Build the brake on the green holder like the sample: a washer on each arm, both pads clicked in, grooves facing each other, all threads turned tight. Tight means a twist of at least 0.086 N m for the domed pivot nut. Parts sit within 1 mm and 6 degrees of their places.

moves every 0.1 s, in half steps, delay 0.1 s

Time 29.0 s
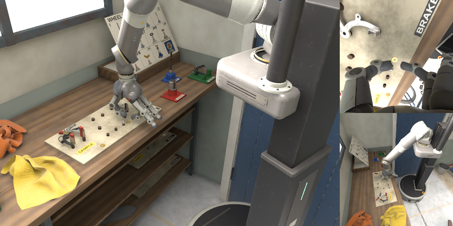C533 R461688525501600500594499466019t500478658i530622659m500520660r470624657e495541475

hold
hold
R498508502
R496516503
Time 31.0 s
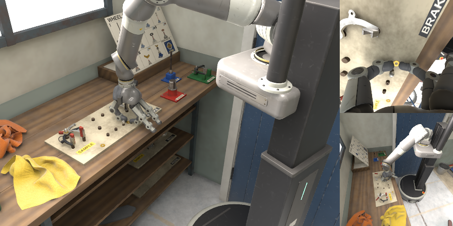C533 R460693525500600500594500466010t500482657i530621660m500516659r470618663e493545475

Rt500503499i500492506m500494498r500493505
Ri500492506r500495503
Ri500492505r500498501
Ri500492505r500501499
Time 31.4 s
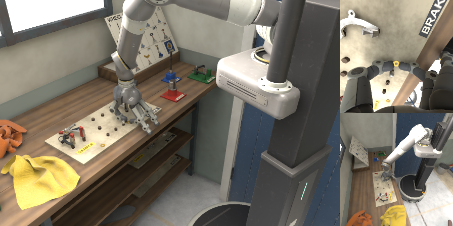C533 R460693525500600500594500466010t500482657i530611667m500516660r470605672e493545475

R500494500i500492505r500503498
R502478502i500492505
R513462512i500492504
R532450526t500504498i500491504
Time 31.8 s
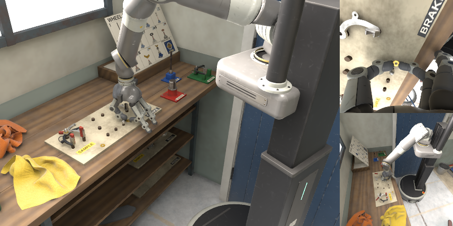C533 R461688526500600501594500467010t500482658i530601673m500515660r470604673e495541475

R551448543
R566450558
R579452568500498500500
R584456573500496500500
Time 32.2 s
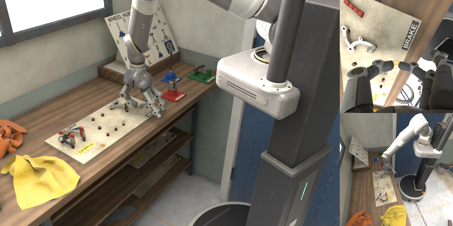C533 R473678537500600501594501467010t500482658i530596675m500515660r470604673e498532481

R584464577498494498500
R583470582500494498500
R580476586500496498500
R577480591500496498500
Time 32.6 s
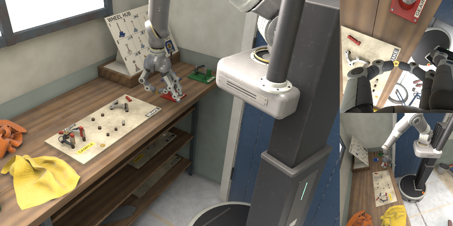C533 R494670557500600500596500471010t500482658i530595675m500515660r470604673e506520500

R573486594500496500500
R572492596500496500500
R571496600500494498500
R567498601502494500500
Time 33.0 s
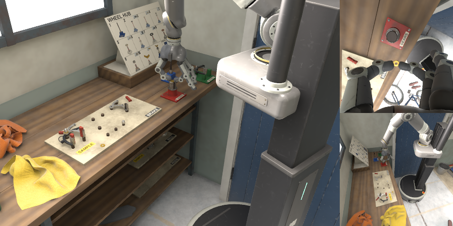C533 R510668578500600500597500475010t500482658i530595675m500515660r470604673e511520518

R563502602502496500500
R561504602500496500500
R558508607500496500500
R552510608502496500500
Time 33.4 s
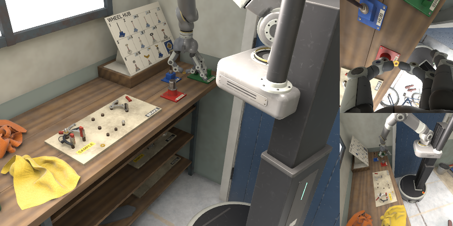C533 R523669602500600500598500479010t500482658i530595675m500515660r470604673e516526536

R548514609502496500500
R542518610500496500500
R537520607500496500500
R534520601502496502500
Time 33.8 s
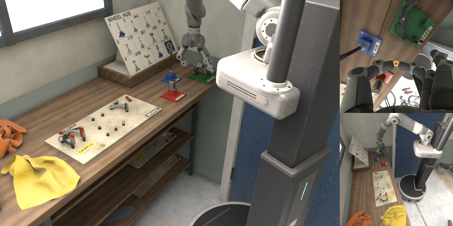C533 R533672626501600499598499482010t500482658i530595675m500515660r470604673e523538553

R528520588
R522520573
R515522554
R511524535
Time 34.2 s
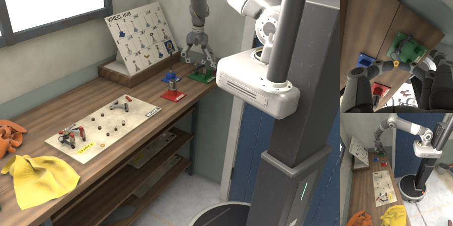C533 R538677643500600499599500483010t500482658i530595675m500515660r470604673e529550564

R503518518
hold
hold
R500500498
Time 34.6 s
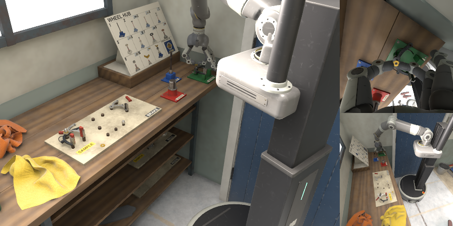C533 R539680645500600500599500483010t500482658i530595675m500515660r470604673e530553566

hold
hold
R502502498
R504506497
R502506500
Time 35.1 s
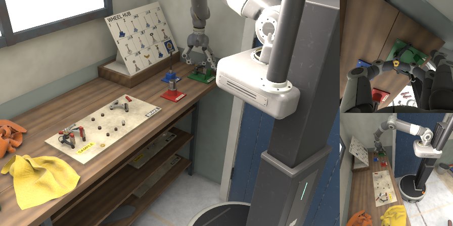C533 R539680645500600500599500483010t500482658i530595675m500515660r470604673e530553566

R500506500
R500506500
R500506500
R500510500
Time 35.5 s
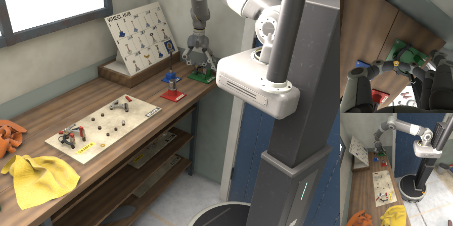C533 R539681645500600500599500483010t500482658i530595675m500515660r470604673e530554566

R500510500
R500508498
R500508498
R500506500
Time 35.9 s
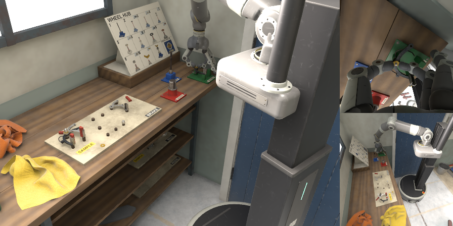C533 R539683645500600500599500483010t500482658i530595675m500515660r470604673e530555566

R500504500
hold
hold
Rt500503499i500499501m500495498r500503498
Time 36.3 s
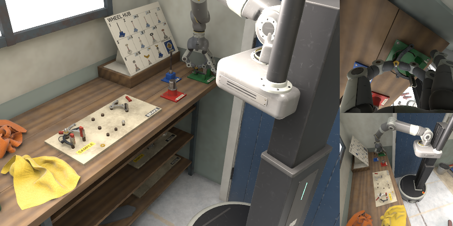C533 R539684645500600500599500483010t500482658i530595675m500515660r470604673e530556567

Rt500501499i500500501m500498499r500501499
Rt500499500i500500499m500501500r500501500
Rt500498500i500500499m500502500
Rt500497500m500504500r500502499
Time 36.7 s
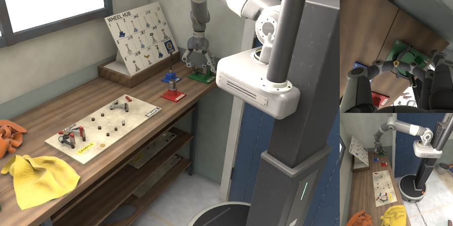C533 R539684645500600500599500483010t500482658i530595676m500515660r470603673e530556566

Ri500511495r500509494
Ri500520489r500512491
Ri500518490r500510493
Ri500517489r500511492
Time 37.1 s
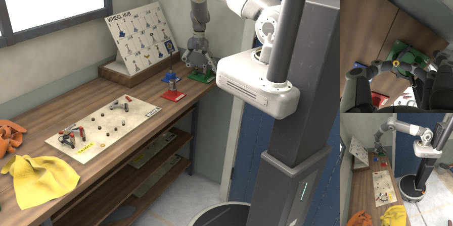C533 R539684645500600500599500483016t500479658i530609669m500519660r470612667e530556566

Ri500512491r500510492
R500498498
R500486492i500504496r500505496
R500470482t500496500m500504500
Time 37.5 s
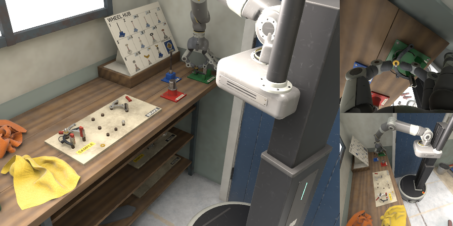C533 R539684645500600500599500483017t500479658i530622659m500519660r470622660e530555566

R496460460500498500500t500494500i500502499m500505500r500502498
R492460438500494500500m500505500
R480462418498482498500t500497500
R469466404496466499500r500503497
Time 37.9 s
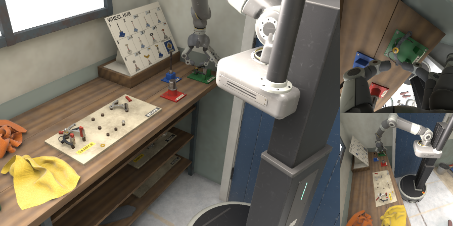C533 R538676634500600501599501487026t500474658i530625657m500524660r470623659e527540558

R460470398496446499500
R453472397494428499500
R447476398493418497500
R440482400493414495500
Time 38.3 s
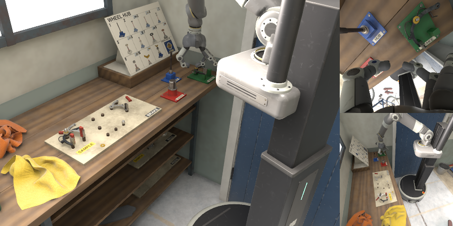C533 R529669611501600498595500532028t500473658i530625657m500525660r470622659e526524545

R434486403493414495500
R429490408493416495500
R425494411493416495500
R422498411495414493500
